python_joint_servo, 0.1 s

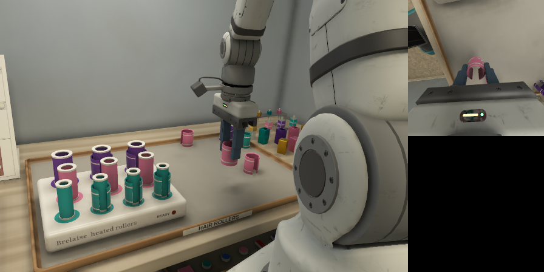R joints 30 22 126 -1 32 -105, 419 -211 103, 0 -1 -100, 97 -24 1, 38. Torso joints 512. Camera -19 276 376, 69 -63 -35, -66 -75 7
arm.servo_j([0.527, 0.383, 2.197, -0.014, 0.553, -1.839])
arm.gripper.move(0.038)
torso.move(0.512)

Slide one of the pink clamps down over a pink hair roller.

arm.servo_j([0.415, 0.331, 2.209, -0.005, 0.592, -1.329])
arm.gripper.move(0.028)
